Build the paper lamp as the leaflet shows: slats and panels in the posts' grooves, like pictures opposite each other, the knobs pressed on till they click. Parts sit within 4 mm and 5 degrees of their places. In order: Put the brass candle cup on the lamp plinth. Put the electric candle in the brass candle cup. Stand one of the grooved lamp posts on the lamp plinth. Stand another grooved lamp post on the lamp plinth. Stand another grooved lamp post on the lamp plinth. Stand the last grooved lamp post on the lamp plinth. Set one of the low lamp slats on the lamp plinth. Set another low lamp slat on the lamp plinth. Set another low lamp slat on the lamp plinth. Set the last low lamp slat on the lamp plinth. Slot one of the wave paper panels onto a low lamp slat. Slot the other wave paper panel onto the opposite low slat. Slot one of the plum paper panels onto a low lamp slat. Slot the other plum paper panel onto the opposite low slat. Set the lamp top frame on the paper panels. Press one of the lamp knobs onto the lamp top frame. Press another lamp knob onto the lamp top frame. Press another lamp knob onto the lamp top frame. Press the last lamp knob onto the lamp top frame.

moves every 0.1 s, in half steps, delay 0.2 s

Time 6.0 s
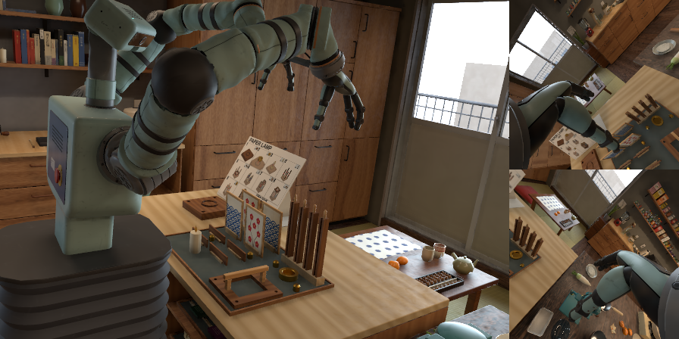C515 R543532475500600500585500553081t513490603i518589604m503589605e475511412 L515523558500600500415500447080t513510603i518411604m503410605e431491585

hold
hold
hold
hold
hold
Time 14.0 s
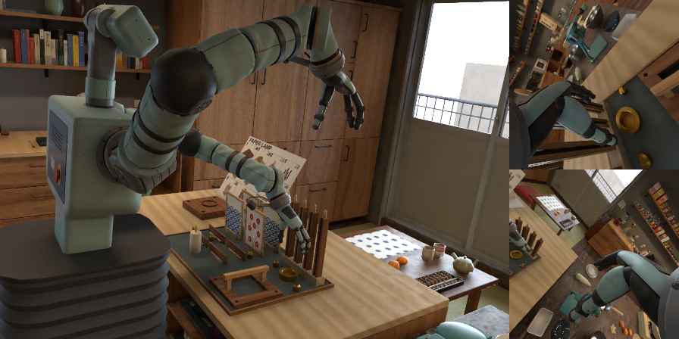C515 R543532475500600500585500553081t513490603i518589604m503589605e475511412 L538638553513598514427500568074t513504605i518417605m503417605e454575598

L496538501
L497524500
L497512500
L496504501
hold
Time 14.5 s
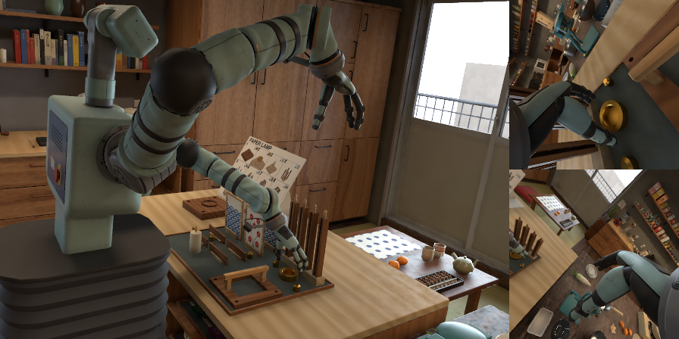C515 R543532475500600500585500553081t513490603i518589604m503589605e475511412 L538650553517597519427499568074t513504605i518417605m503417605e453583593

hold
L497496500
hold
L497498500
L496510499500500497500
L496522499
L497524500500498497500
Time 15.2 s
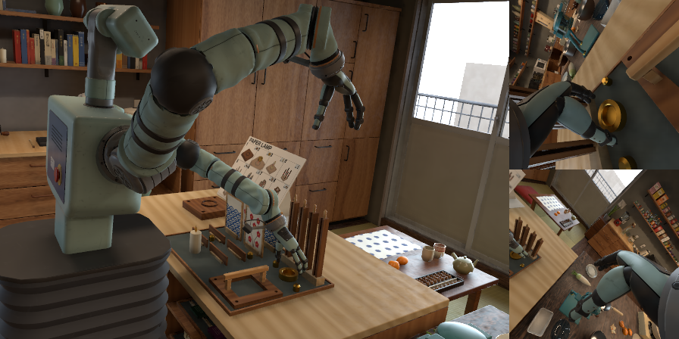C515 R543532475500600500585500553081t513490603i518589604m503589605e475511412 L538651553517597519427500568074t513504605i518417605m503417605e453584593

L497518500
L496508499
hold
L496496501
hold
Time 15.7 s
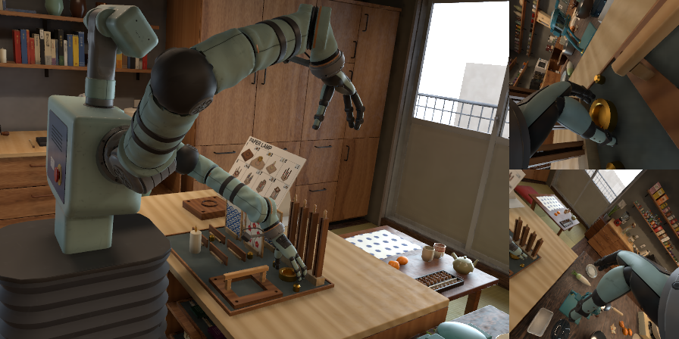C515 R543532475500600500585500553081t513490603i518589604m503589605e475511412 L538657553518596519426501568074t513504605i518417605m503417605e452587590

Lt501496500i500502500m500506500
Lt502490501i501507501m500507500
Lt501489502i502507501m499505501
Lt500489501i503507501m499506500
Lt500489501i502507501m499505501
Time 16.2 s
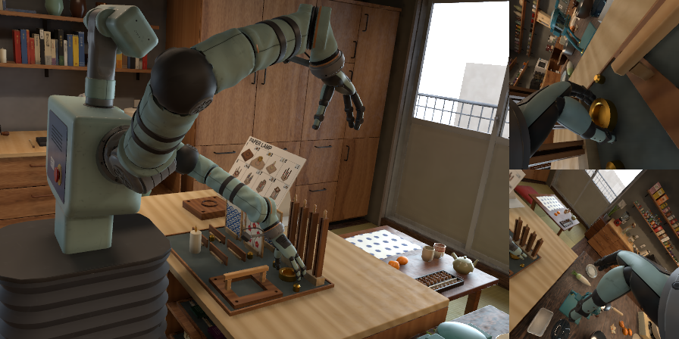C515 R543532475500600500585500553081t513490603i518589604m503589605e475511412 L538657553518596519426501568064t514498605i518421606m504422605e452587590

Lt500489500i501507500m500506500
Lt500489500i500507500m500505500
Lt499489500m500506500
Lt498489500i499507500
hold
hold
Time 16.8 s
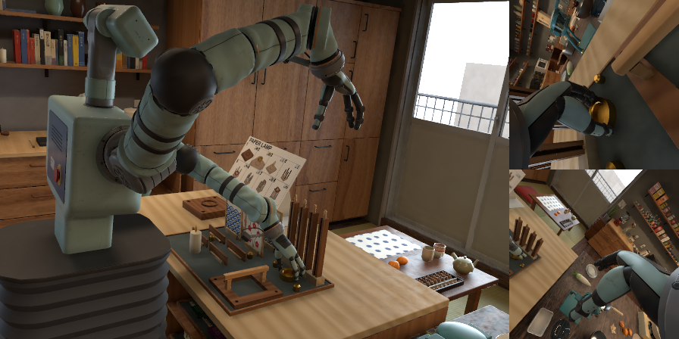C515 R543532475500600500585500553081t513490603i518589604m503589605e475511412 L538657553518596519426501568051t513491606i521427606m502427606e452587590

L496476501t500489499
L494450503t501489500
L489424508e501456544
L480404514
L469396528501498499500
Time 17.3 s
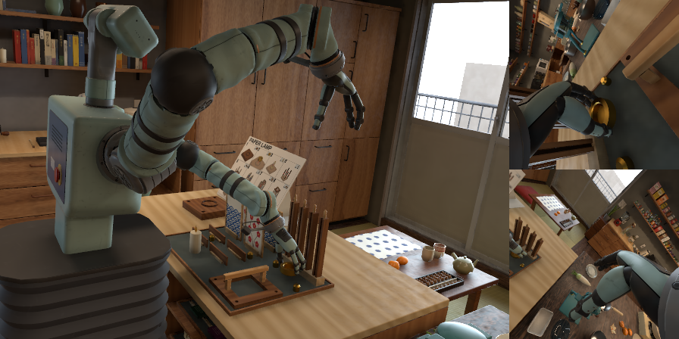C515 R543532475500600500585500553081t513490603i518589604m503589605e475511412 L537647554519596519426501568051t512491607i520427606m502427606e452581597

L460398540501494499500
L455404551503492500500
L450412564504492499500
L449424574501490499500
L448434583501490499500
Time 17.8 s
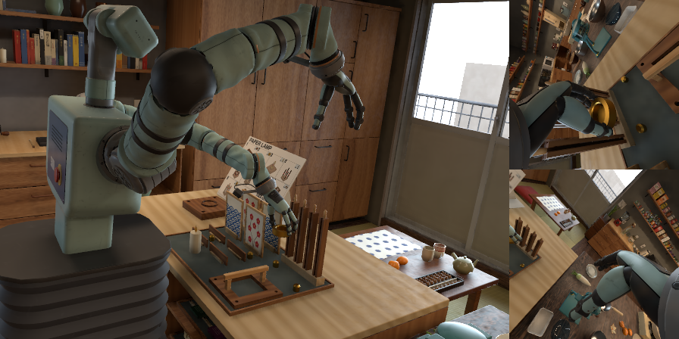C515 R543532475500600500585500553081t513490603i518589604m503589605e475511412 L528624564520595522423501564051t513491607i520427606m502427606e447569613

L446446590503488500500
L448456595501488501500e431458552
L448466600501486501500
L448474603503484500500
L448486603501484501500
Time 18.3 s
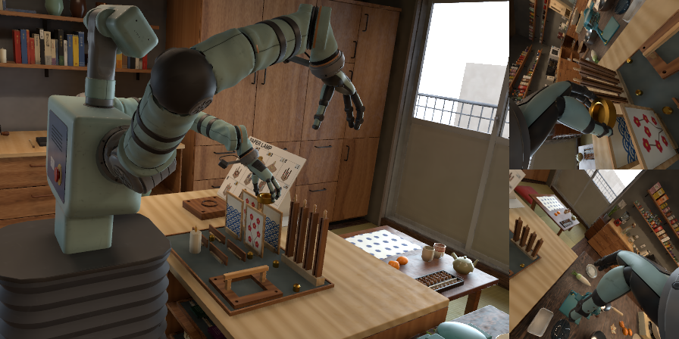C515 R543532475500600500585500553081t513490603i518589604m503589605e475511412 L516609589519595526417501556051t513491607i520427606m502427606e430557630

L449494605500484500500
L450502606500482500500
L450508606500482500500
L452514605501480501500
L452522602500480503500
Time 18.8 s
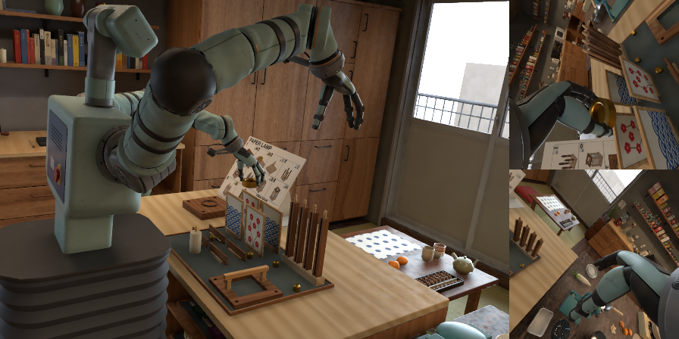C515 R543532475500600500585500553081t513490603i518589604m503589605e475511412 L503607618515594529409501542051t513491607i520427606m502427606e410553640

L452528599499478501500
L452532599499476501500
L452538596497476500500
L450542592497476500500e473510501
L448548589499476501500e482512501
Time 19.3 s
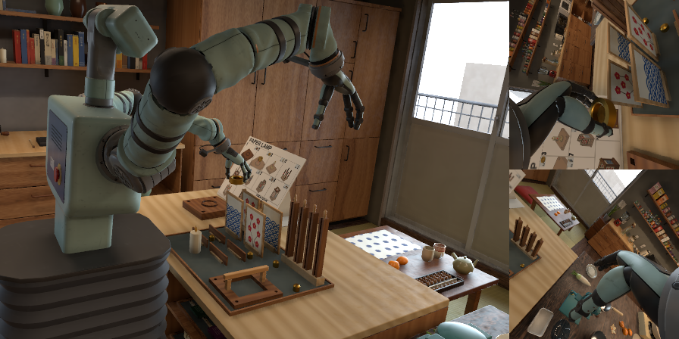C515 R543532475500600500585500553081t513490603i518589604m503589605e475511412 L490617649507595529402501520051t513491607i520427606m502427606e394555643

L448552583497474500500
L448556578497474500500
L448558569499476499500
L449556557499480499500
L453550544500486500500
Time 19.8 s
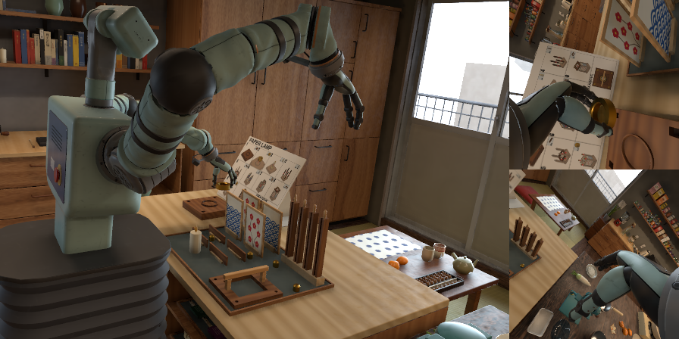C515 R543532475500600500585500553081t513490603i518589604m503589605e475512412 L478631671500596527400500499051t513491607i520427606m502427606e389559644

L460544531500492500500
L467538518
L477528508
L489516503
L494508500
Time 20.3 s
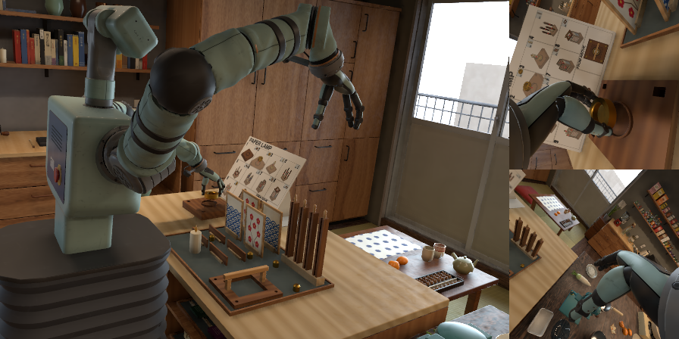C515 R543532476500600500585500553081t513490603i518589604m503589605e475512412 L467645681498597526401501490051t513491607i520427606m502427606e387565643

L499502499
L499498499
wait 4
L500498497
L501498496
hold
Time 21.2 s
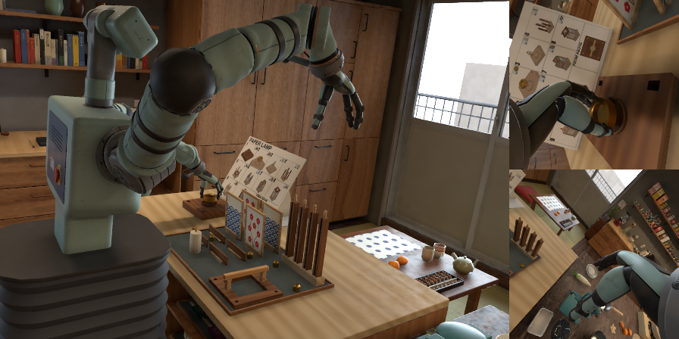C515 R543532475500600500585500553081t513490603i518589604m503589605e475512412 L466647681498596526401501490051t513491607i520427606m502427606e386567643

hold
hold
L497498497
L497500497
L497502497
L497502497
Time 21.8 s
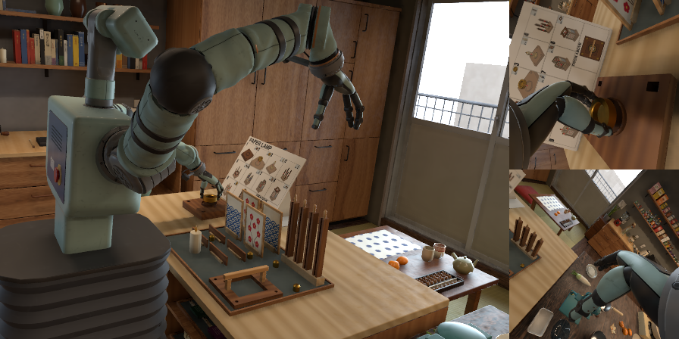C515 R543532475500600500585500553081t513490603i518589604m503589605e475512412 L466647681498596526401501490051t513491607i520427606m502427606e387567643

L497504497
L499506499
L500506497
L500506497
L499504499
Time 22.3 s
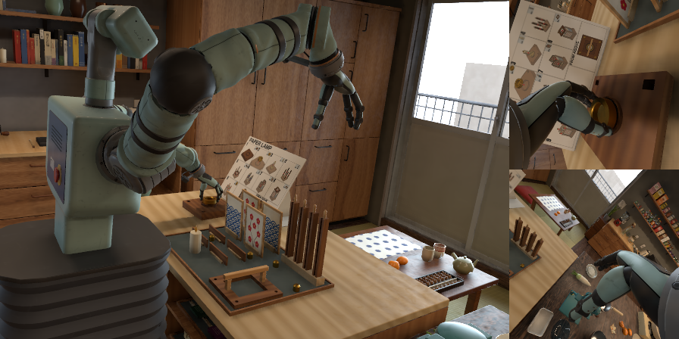C515 R543532475500600500585500553081t513490603i518589604m503589605e475512412 L466650681498596526401501490051t513491607i520427606m502427606e387569643

L499500499
L499500499
hold
hold
L499496499t500492500i500505500m500504500
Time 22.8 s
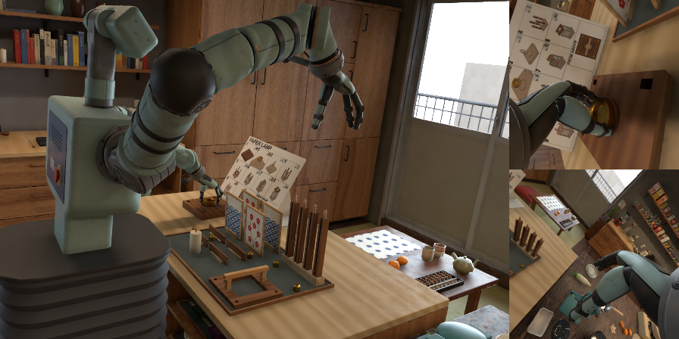C515 R543532475500600500585500553081t513490603i518589604m503589605e475512412 L466651681498596526401501490051t513491607i520427606m502427606e388570642

L499494499t500497500i500502500m500501500
Lt500501500i500499500m500499500
Lm500499500
hold
L499494499
L499484499
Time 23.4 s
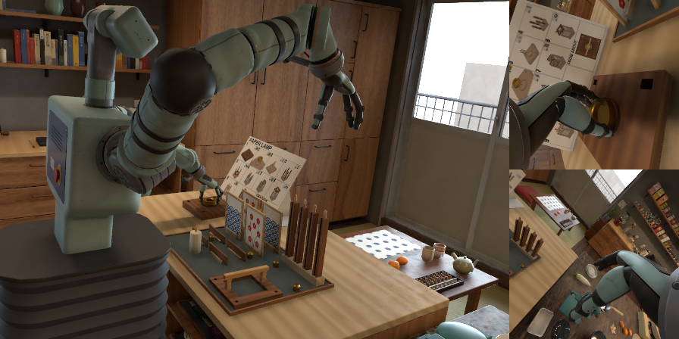C515 R543532476500600500585500553081t513490603i518589604m503589605e475512412 L466651681498596526401501490054t513493607i521426606m502426606e387570642

L497472494
L497462480500502500500
L496454459497506500500t500504500i499497500m500496500
L494450432494514500500t500507499i498495500m501493499
L493450408494522500500t500507498i498495499e469454500
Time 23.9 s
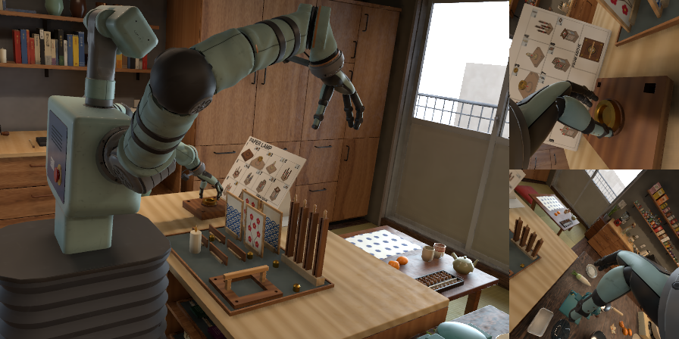C515 R543532476500600500585500553081t513490603i518589604m503589605e475512412 L466646679498596527400501490054t513492607i520426606m502426606e385566643

L492458393492530500500t500505498i498496499
L492468384489532500500t500504498
L494476378487532501500t500503499
L497478378489534503500
L500480378489534503500
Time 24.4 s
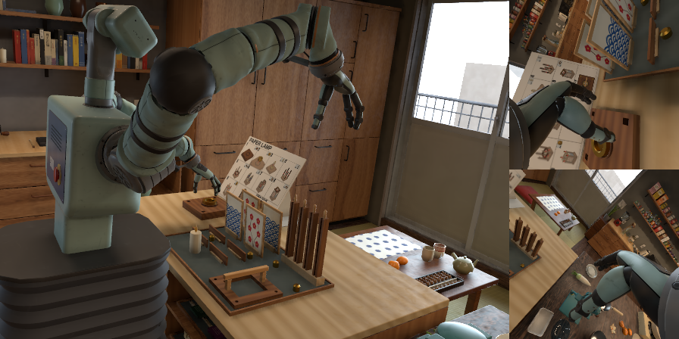C515 R542532475500600500585500553081t513490603i518589604m503589605e475511412 L464634654503598521401501512067t512500605i518420606m503419606e376556643

L502482377487534504500t500501500
L504484377487534504500
L504484377489534506500
L506484378489534506500
L507488383489532506500
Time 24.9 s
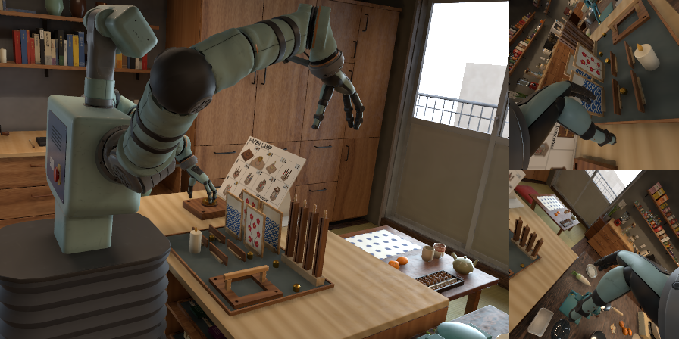C515 R543532475500600500585500553081t513490603i518589604m503589605e475511412 L463629618505599510411500545070t512502604i518420605m503419606e378554643

L507494394490528507500
L506500409492524506500
L504512428494516503500
L501524448496508501500
L500524472
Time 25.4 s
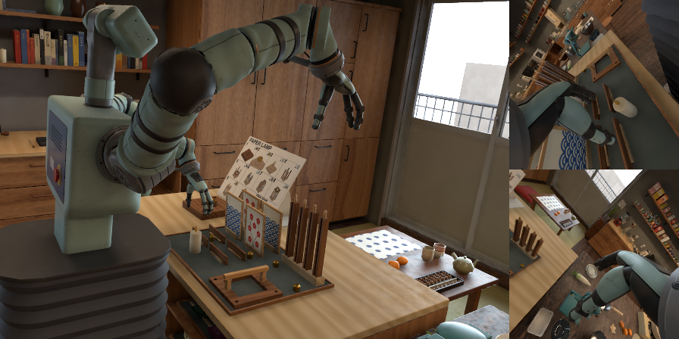C515 R543532475500600500585500553081t513490603i518589604m503589605e475511412 L464628592501600502424500565070t512502604i518420605m503419606e389559643

L499520490e514512497
L497512497e507504499
L497504500
L499500501
hold
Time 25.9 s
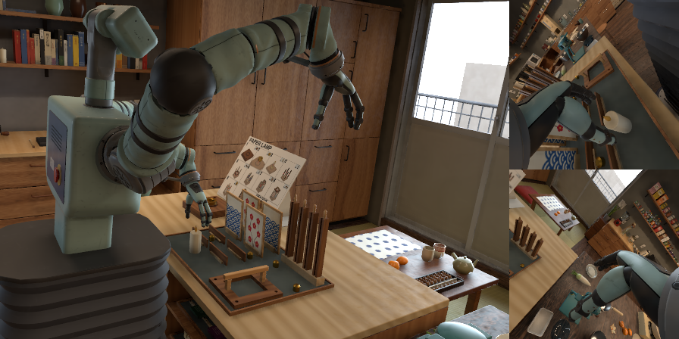C515 R543532475500600500585500553081t513490603i518589604m503589605e475512412 L464634584500600500426500568070t512502604i518420605m503419606e394565643

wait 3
L497498500
hold
hold
L497514500t500497500i500502500m500502500
L500532500503502500500t500491500i500508500m500508500
L500540500t500498500i500501500m501500500
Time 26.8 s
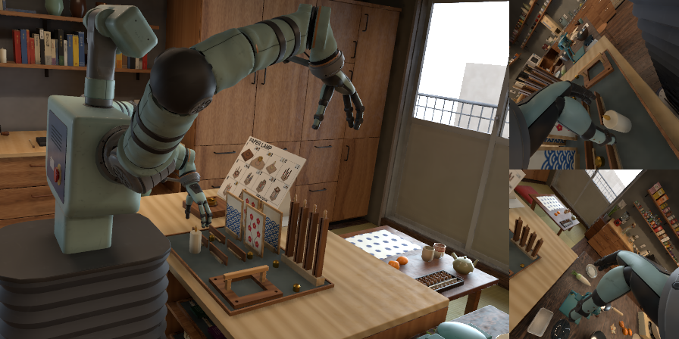C515 R543532475500600500585500553081t513490603i518589604m503589605e475511412 L464634584500600500426500568070t512502604i518420605m503419606e394565643

L497540500500500500500t500494500i500503500m500502499
L497530500t500497500i500503500m500503500
L499520499t500496500i500504500
Lt500497500i500504500m500505500
L497500500t500499500i500501500m500501500
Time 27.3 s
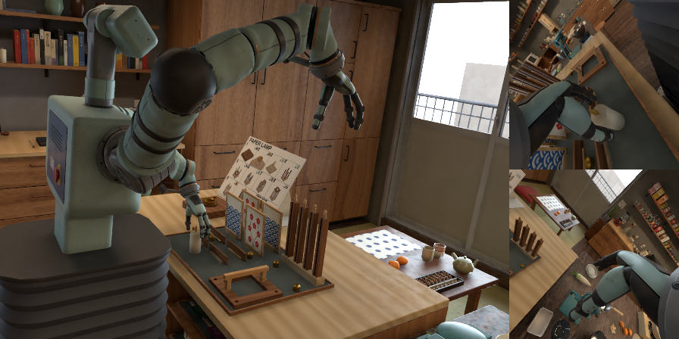C515 R543532475500600500585500553081t513490603i518589604m503589605e475511412 L464645584500600500427500568059t512495605i518425606m503423605e395571641

Lt500494500i500504500m500502500
Lt500499500i500501500m500501500
L499498499t501495500i500505500m500505500
Lt501490500i501504500m500503501
Li502504500m499504500
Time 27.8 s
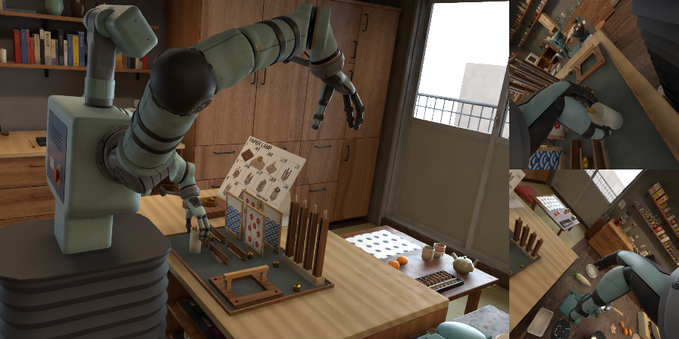C515 R543532475500600500585500553081t513490603i518589604m503589605e475511412 L464646585500600500427500568049t513491605i518430606m503428605e395572641

Lt500491500i502504500m499504500
Lt501492500i501503501m500505500
Lt501492500i500503501
Lt501491499i500503500m500504500
Lt500490499i500505500m500505500
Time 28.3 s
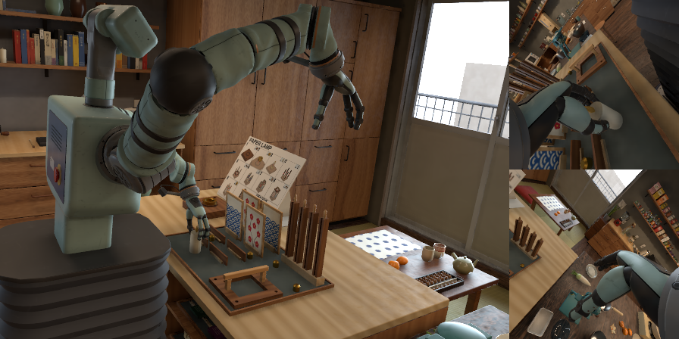C515 R543532475500600500585500553081t513490603i518589604m503589605e475511412 L464646584500600500427500568033t513480605i520435606m502434606e395572641

Lt499489498i500506499
hold
Lt499489498
Li499505500
hold
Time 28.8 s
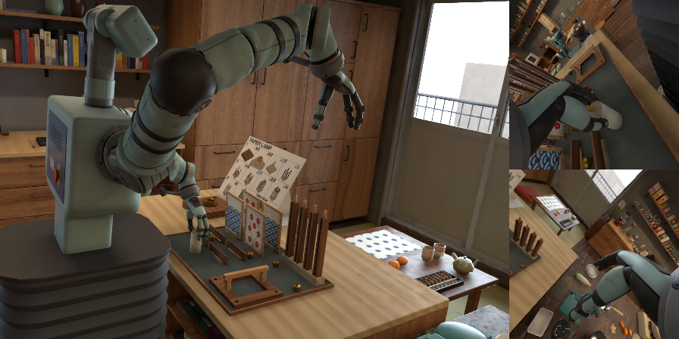C515 R543532475500600500585500553081t513490603i518589604m503589605e475511412 L464646584500600500427500568029t513478605i520435606m503436606e395572641

L497496500
L499480501
L500464508
L500456531501496499500
L501454552501490499500
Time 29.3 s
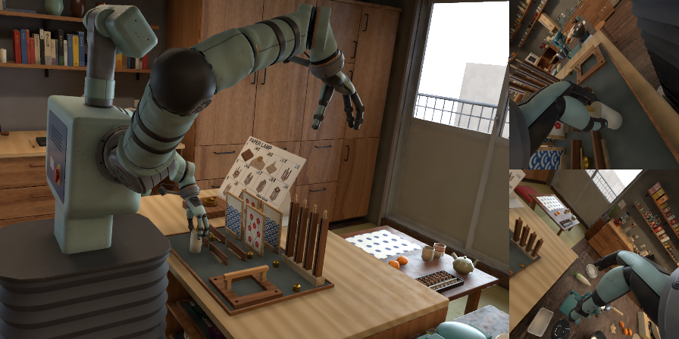C515 R543532475500600500585500553081t513490603i518589604m503589605e475511412 L464644585500600500427500568029t512477606i520435607m503435607e395571641

L501456578501480499500
L501460598501470499500
L501466606501464499500
L503472610501464499500
L501478612501464499500
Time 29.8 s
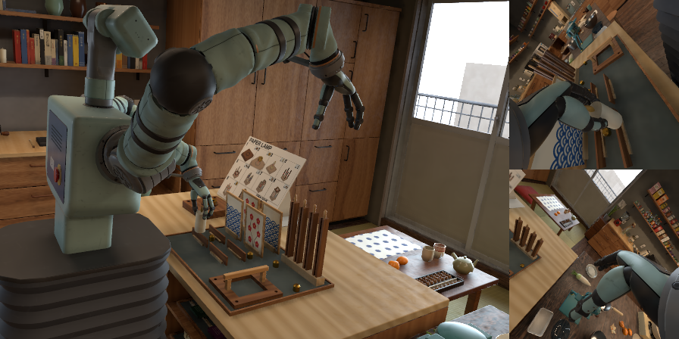C515 R543532475500600500585500553081t513490603i518589604m503589605e475511412 L466633602501600501418500557029t512477606i520435607m503435607e387559643

L499482612503466500500
L497486613501468501500
L497490613500468500500
L494494613500468500500
L491498613500470500500
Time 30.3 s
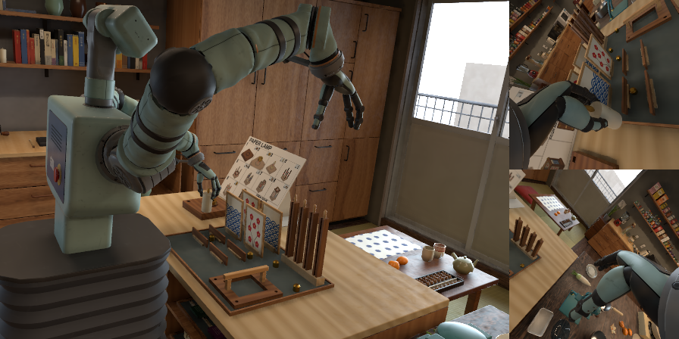C515 R543532475500600500585500553081t513490603i518589604m503589605e475511412 L467628633500600502404499527029t512477606i520435607m503435607e379554643

L491504610501472499500
L491508605500474500500
L491508593500478500500
L490510581500484500500
L491512565503490500500e524520501
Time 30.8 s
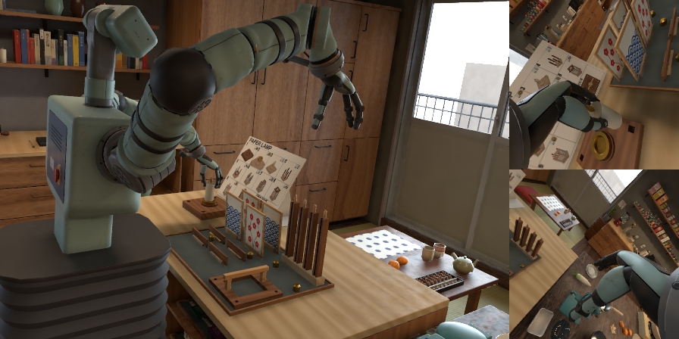C515 R543532475500600500585500553081t513490603i518589604m503589605e475511412 L467629664500600500400500499029t512477606i520435607m503435607e380557643

L493512549503494500500
L494510531
L497510514
L499508504
L499504501
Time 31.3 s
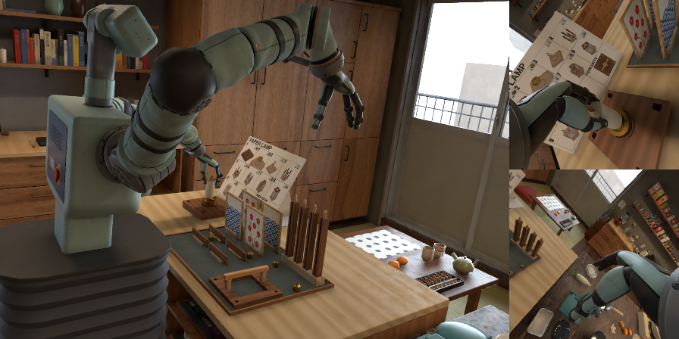C515 R543532476500600500585500553081t513490603i518589604m503589605e475511412 L465632681500600500401500490029t512477606i520435607m503435607e385563643

hold
hold
hold
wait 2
L499496496
hold
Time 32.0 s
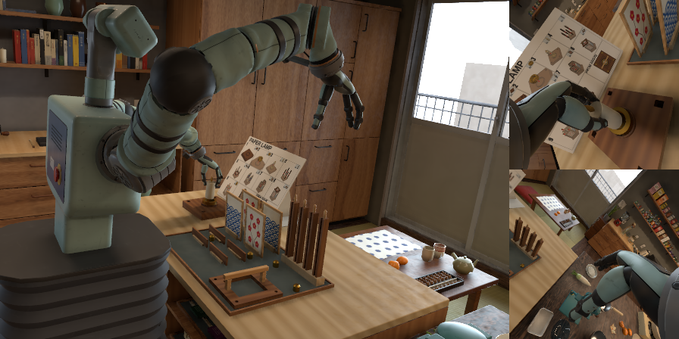C515 R543532475500600500585500553081t513490603i518589604m503589605e475511412 L466634682500600500400500490029t512477606i520435607m503435607e386564643

L500496497
hold
hold
L497498497500500497500
L494502497499500493500
L496502499500500492500
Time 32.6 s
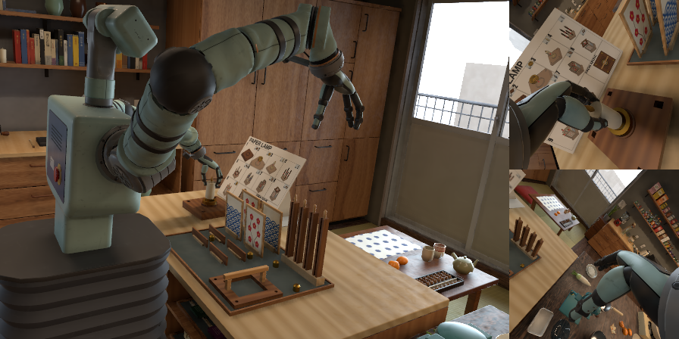C515 R543532475500600500585500553081t513490603i518589604m503589605e475511412 L466634681500600500400500490029t512477606i520435607m503435607e386564643

L496504499501500493500
L496506499
L497508497500500497500
L500510497
L499510499
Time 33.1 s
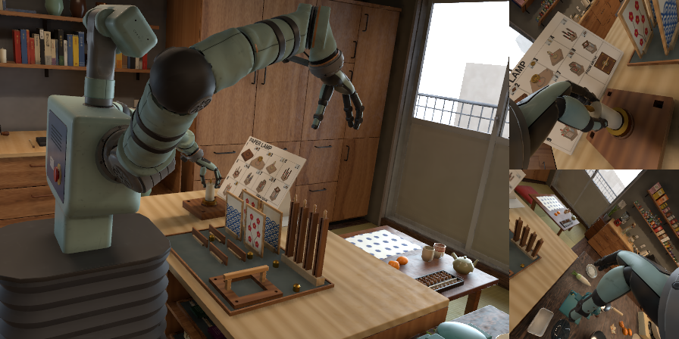C515 R542532475500600500585500553081t513490603i518589604m503589605e475511412 L465636681505600500401505490029t512477606i520435607m503435607e384566643

L499508499
L499506499
L499504499
hold
L499498499
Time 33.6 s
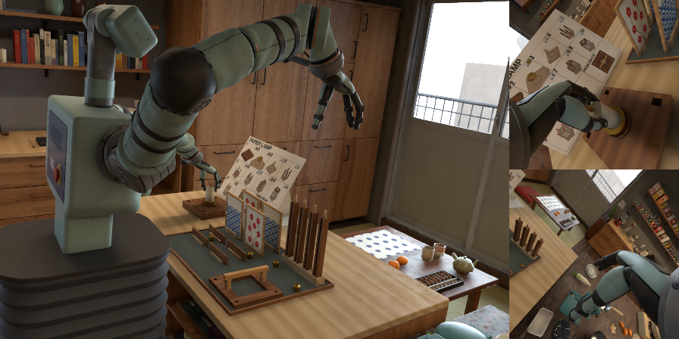C515 R543532476500600500585500553081t513490603i518589604m503589605e475511412 L465639681506600500401506490029t512477606i520435607m503435607e384568642

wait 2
L500496497t500495499i500503500m500502500
L500494497t501500500i500501500m500501500
L499494499t500501500i500499500m500499500
Lt500502500i500498500m500498500
Lt500502500i500497500m500497500
L499494499t500502500i500497500m500497500
